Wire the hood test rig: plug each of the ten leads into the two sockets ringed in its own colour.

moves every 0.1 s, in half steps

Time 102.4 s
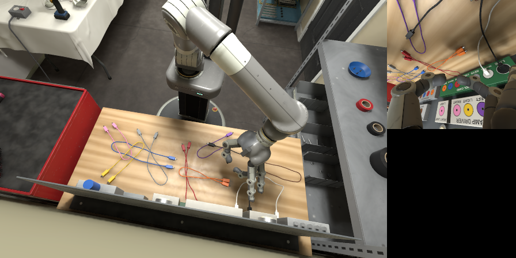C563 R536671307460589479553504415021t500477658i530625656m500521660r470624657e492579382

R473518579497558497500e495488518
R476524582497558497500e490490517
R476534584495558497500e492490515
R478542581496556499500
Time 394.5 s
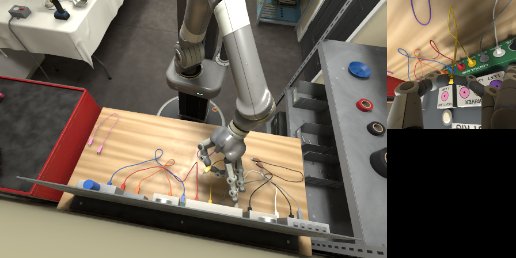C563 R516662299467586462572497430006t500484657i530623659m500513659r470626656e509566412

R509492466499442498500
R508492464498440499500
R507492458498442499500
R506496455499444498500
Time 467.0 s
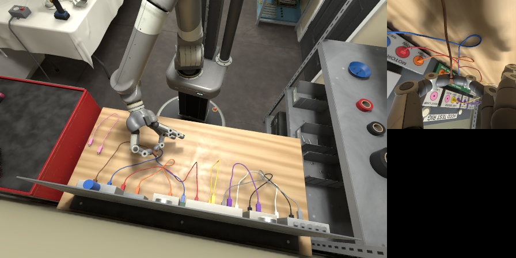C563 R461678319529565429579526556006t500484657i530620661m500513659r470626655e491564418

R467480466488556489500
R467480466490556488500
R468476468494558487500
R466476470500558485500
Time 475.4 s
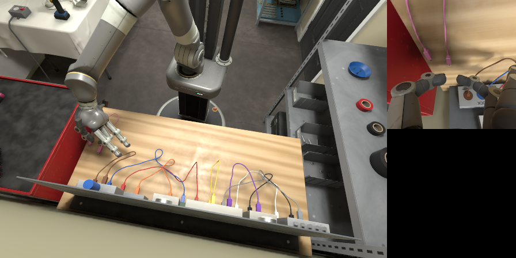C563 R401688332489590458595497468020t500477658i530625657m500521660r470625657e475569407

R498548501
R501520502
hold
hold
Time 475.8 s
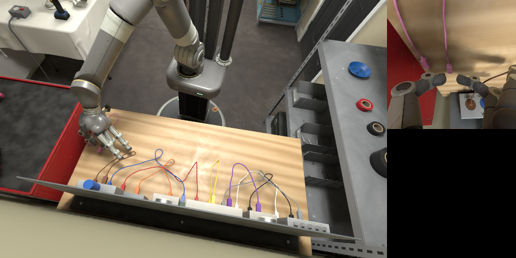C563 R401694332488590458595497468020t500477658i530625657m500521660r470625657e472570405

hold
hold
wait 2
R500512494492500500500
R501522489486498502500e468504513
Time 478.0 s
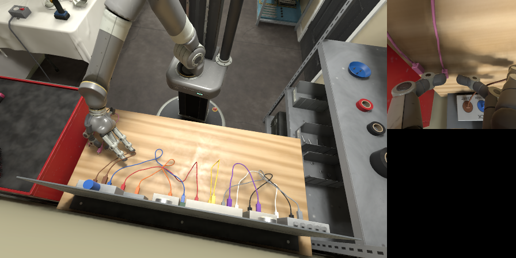C563 R403699331488587452595496469020t500477659i530625657m500521660r470625657e465570412

hold
hold
hold
R491500490498498501500e484506503
R480500481498496501500e473510500
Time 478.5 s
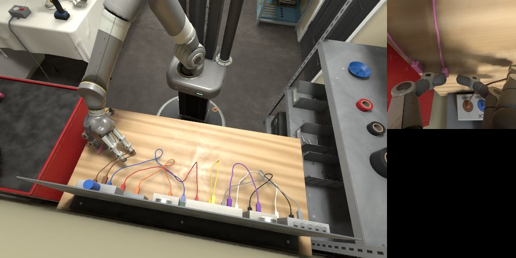C563 R402698330488587452595496470020t500477658i530625657m500521660r470625657e464570412

R477504479e471512494
R482508482e475512493
R490512488e480510495
R497514497e484508501
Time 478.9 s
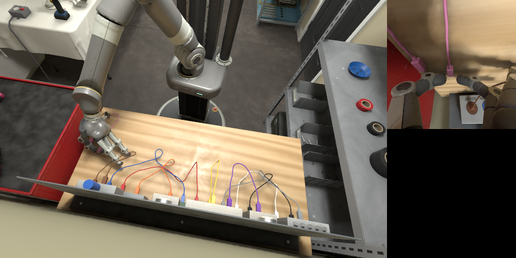C563 R398701327489587452595496470020t500477658i530625657m500521660r470625657e458573411

R500510500e487504504
R504504499e492502507
R508502498e498500507
R516502497e502498506
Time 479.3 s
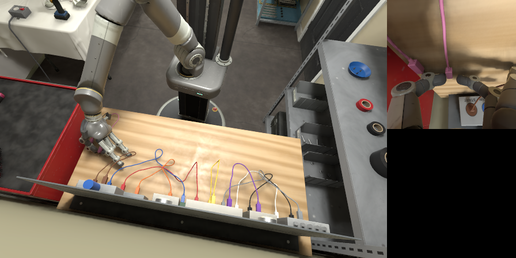C563 R400702326489587451595496470020t500477658i530625656m500521660r470625657e456573412

R518500497e504496505
R517500495e504498505
R510500497e501500504
Ri500499501e497500505
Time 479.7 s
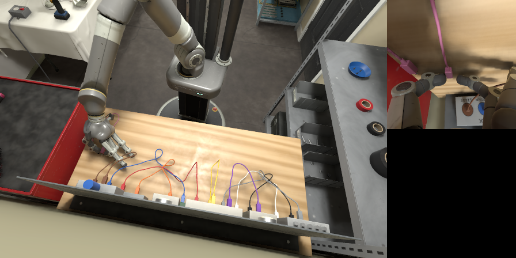C563 R403701326489587451595496470020t500477658i530625656m500521660r470625657e457573413

R497496503
R495492506
R498488513
R502488520
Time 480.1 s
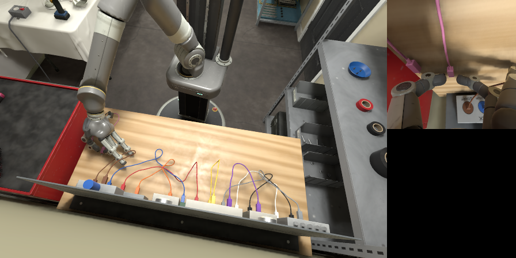C563 R402700328489587451595496470020t500477658i530624657m500521660r470625657e457572415

R504492522
R504498520e498496521
R501500512
hold
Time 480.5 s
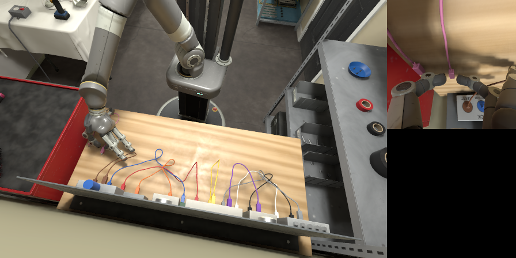C563 R403699331488587451595496470020t500477658i530624657m500521660r470625657e458571419

hold
hold
hold
hold
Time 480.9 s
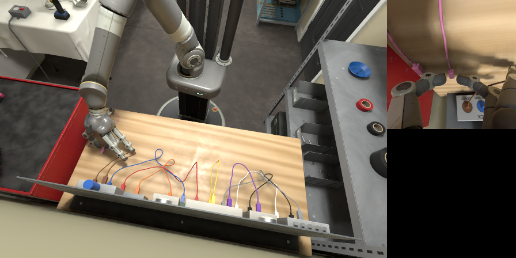C563 R403699331489587451595496470020t500477658i530624657m500521660r470625657e458571419

hold
hold
R501508502500490500500
R499518504502480499500e464514512
R499518502e465514514
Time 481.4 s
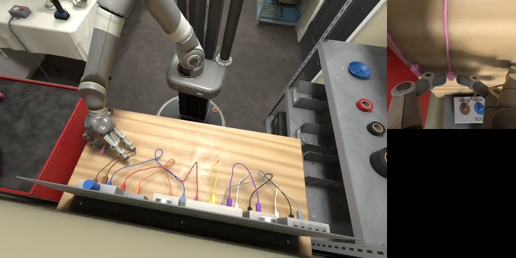C563 R403701332492587451597496478020t500477658i530624657m500521660r470625657e454572420

R498510501500496500500i500501499
R502506499
hold
hold
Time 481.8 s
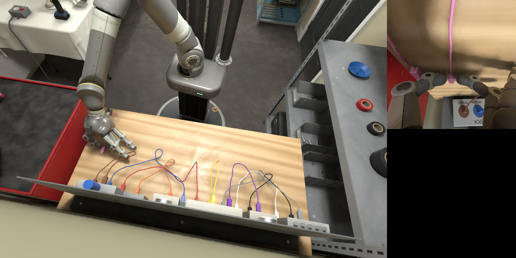C563 R403702332494587451598495479020t500477658i530627655m500521660r470625657e452573421

Ri500498502
Ri500497502
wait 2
Rt500505500i500498502m500495500
R500502500
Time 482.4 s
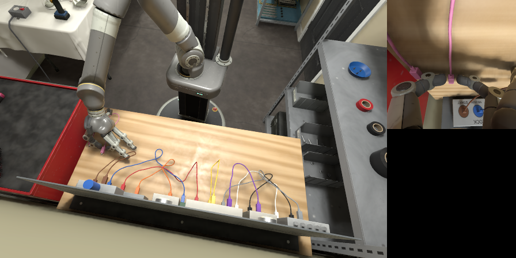C563 R403702332494587451598495479019t500478658i530627655m500520660r470625657e452573421

Rm500495500
Rt500504500m500495500
Rt500503500m500495500
Rt500502498i500496503m500493496r500499501
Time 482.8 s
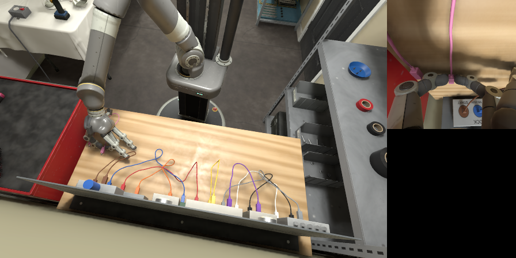C563 R403702332494587451598495479010t500482658i530627655m500515661r470625657e452573421

Rt500510493i500493506m500481487r500496503
Rt500518487m500470477r500492506
Rt500520486i500493506m500469476r500492507
Rt500520488i500493506m500468477r500492506
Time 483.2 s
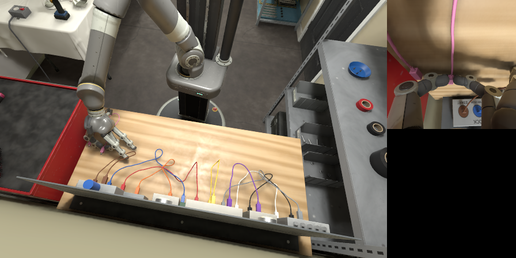C563 R403702332494587451598495479006t500483656i530626656m500513659r470618662e452573421

Ri500493506r500492506
Rt500520487m500467476r500491506
Rt500521487i500493506
hold
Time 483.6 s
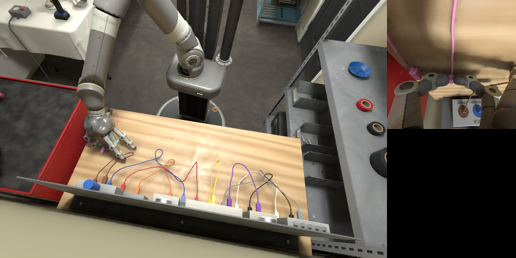C563 R403702332495587451598495479006t500484657i530625656m500513659r470604673e452574421

hold
Ri500502498m500466475r500508494
Ri500503497
Ri500504497
Rr500508494
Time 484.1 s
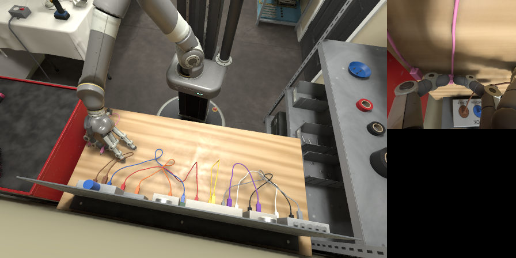C563 R403702332494587451598495479006t500484657i530628653m500513660r470605672e452574421

Ri500499501r500508494
Ri500496504r500508494
Ri500495505r500508494
hold
hold
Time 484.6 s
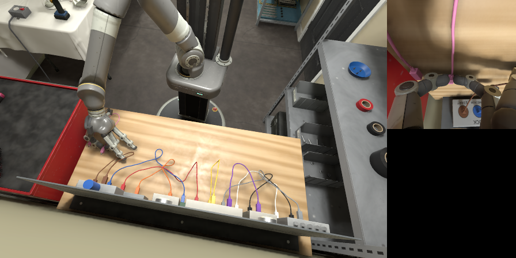C563 R403702332494587451598496479006t500484657i530628654m500513660r470607671e452573421

R500478506e514490513
R502452514504502501500e537480519
R509426522508504500500i500500499r500508494e565470515
R512410528512504499500e582466512
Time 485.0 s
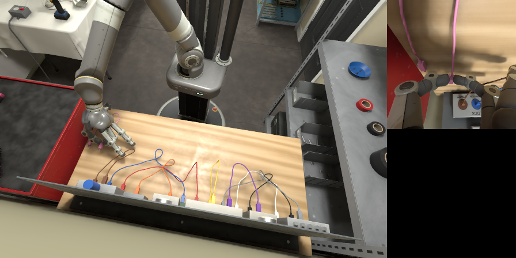C563 R404693335493588454597496478006t500484657i530624657m500513660r470608670e460569424

R518404532517504495500r500508494
R523406535521506494500r500508494
R525408536527508492500r500508494
R531412537532508489500r500508494
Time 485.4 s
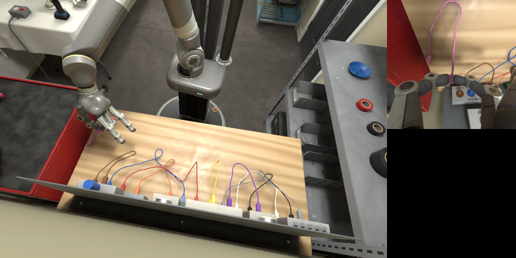C563 R408672343495595468596496473006t500484657i530625655m500513660r470613667e476564427

R544418535535508486500
R557426531537508485500
R573438523535506486500
R585454513532504487500
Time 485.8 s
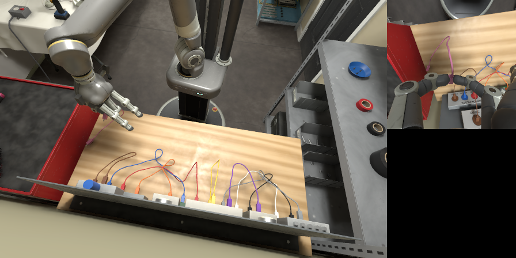C563 R421656350503600492594495467006t500484657i530625655m500513660r470618663e482563427

R595468504530502487500
R599478498526502488500
R602488493521500488500
R604492491519500488500
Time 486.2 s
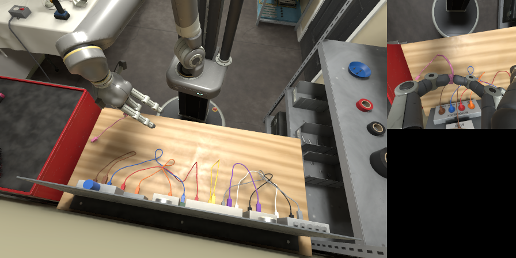C563 R442651351511599511593494464006t500484657i530625655m500513660r470619662e485563426

R605494488516500491500
R603494489514498492500
R603490489512498492500
R601490488510498493500
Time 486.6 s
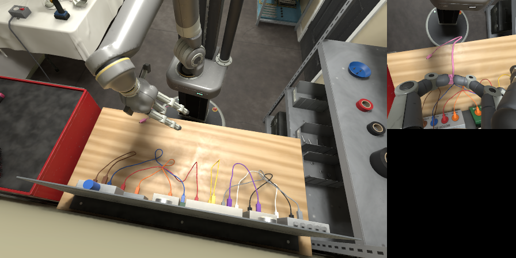C563 R465649349515597521593493464006t500484657i530625655m500513660r470619662e488563425

R601486488507498494500
R602484487505500496500
R601482488505500496500
R598480486
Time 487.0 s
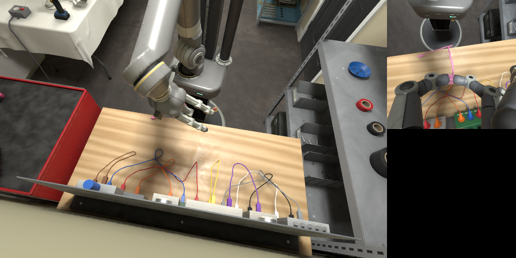C563 R487645346517595526593493465006t500484657i530625655m500513660r470619662e490563424

R598478486501498498500
R599478488
R596476487
R596474487498500501500
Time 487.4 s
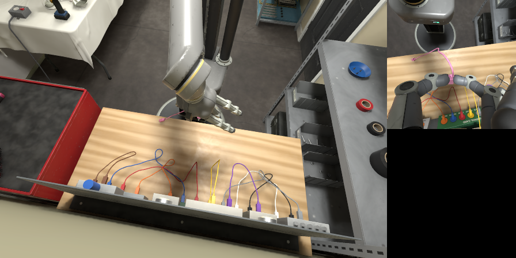C563 R509640343517595527594493466006t500484657i530625655m500513660r470619662e492563422

R597474484496498501500
R598476480496498499500
R594480473496498499500
R583486463493496498500
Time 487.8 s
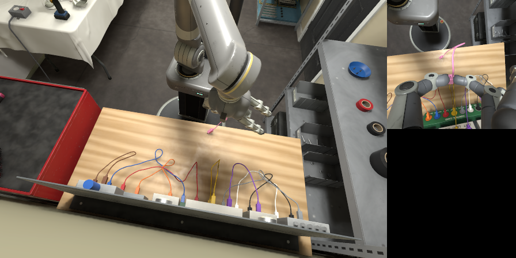C563 R531635339516596525594493467006t500484657i530625655m500513660r470619662e491564416

R545504445489496497500
R499522432484494496500e476514455
R457534429480494497500
R434538436475496499500
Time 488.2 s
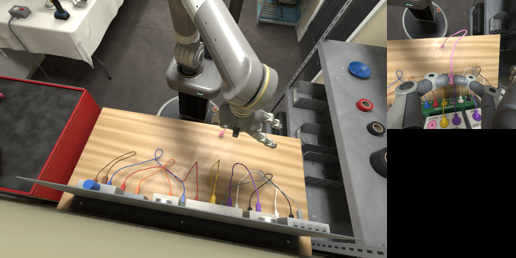C563 R533639325516597516595489472006t500484657i530625655m500513660r470619662e487567406

R427538442463496500500
R428534444451496502500
R436530450445496503500
R445526455443498506500
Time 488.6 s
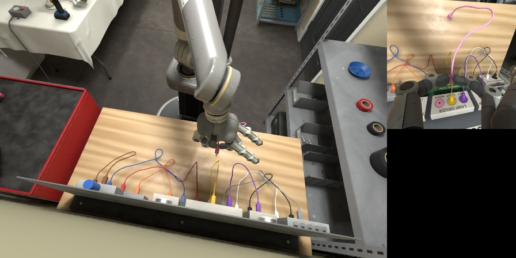C563 R519646312515598485596482480006t500484657i530625655m500513660r470619662e490563418

R450528450445500505500
R451534439449502502500
R454540428459502502500
R461546422470502503500
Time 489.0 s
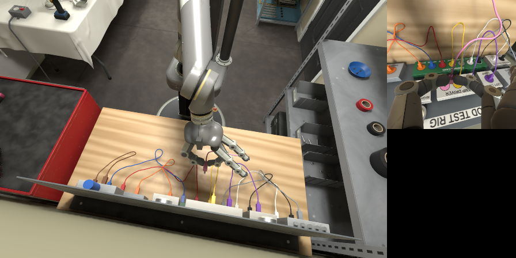C563 R510653298513587452597478487006t500484657i530625655m500513660r470619662e494562425

R470546425480500502500
R478538440488500501500
R486524460
R493510483
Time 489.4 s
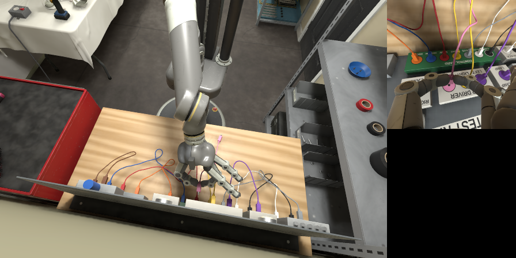C563 R506661285513582444597477489006t500484657i530625655m500513660r470619662e485565413

hold
hold
hold
hold
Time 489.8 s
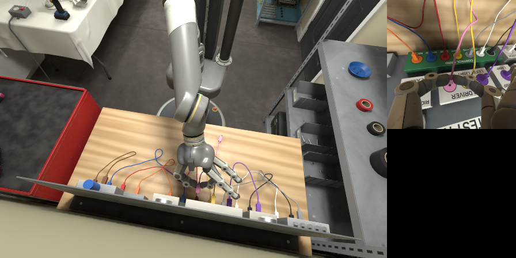C563 R506662284512582444597477488006t500484657i530625655m500513660r470619662e485565413

hold
hold
hold
hold
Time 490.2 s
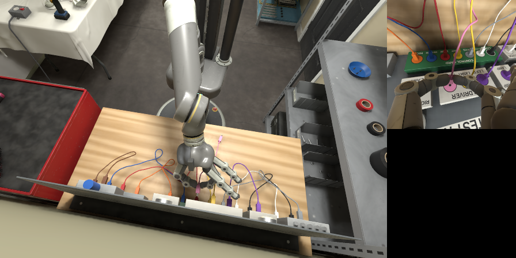C563 R506662284512582444597478488006t500484657i530625655m500513660r470619662e485565413

hold
R500500492
R497500484
R497500482
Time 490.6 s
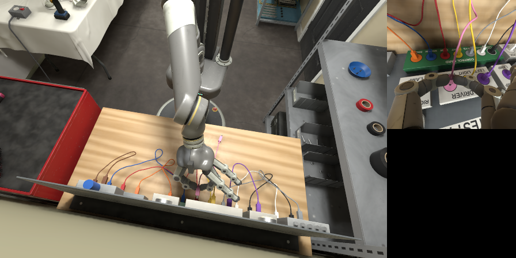C563 R505662282512582444597478488006t500484657i530625655m500513660r470619662e484566411

R497500484
R497500488
R497500488
R499500490
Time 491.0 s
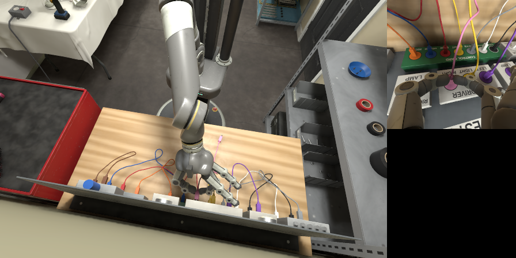C563 R505662279512582444597478488006t500484657i530625655m500513660r470619662e483567409

R499500490
R499500488
R497500484
R497502482r500507493
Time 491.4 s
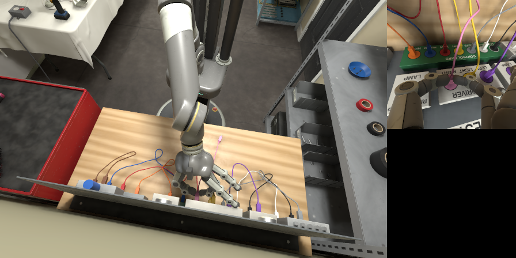C563 R505662278512582444597478489006t500484657i530625655m500513660r470620661e482567407

R496502480r500507493
R496502480r500507493
R496504478r500507493
Rr500507493
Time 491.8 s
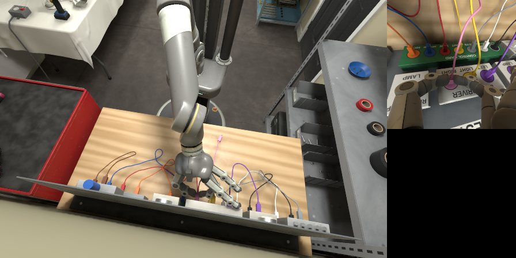C563 R505662277513582444597477489006t500484656i530625655m500514659r470624657e482568406

Rr500507493
R498502486
R498502494
R498500501
